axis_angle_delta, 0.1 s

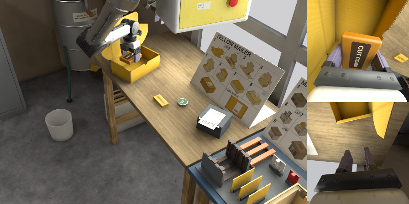R 558 -62 231, -6 12 -99, 90 44 0, 33. L 428 152 118, 0 0 -100, -86 -52 1, 75. Base. Camera -988 567 1059, 71 -27 -65, -35 -93 1

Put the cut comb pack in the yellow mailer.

right position: 0.0 0.0 0.0
left position: 2.3 0.2 0.2; rotation: 0.07 -0.09 -0.99 4.7; gripper: 6.5
base: 0.0 0.0 0.0
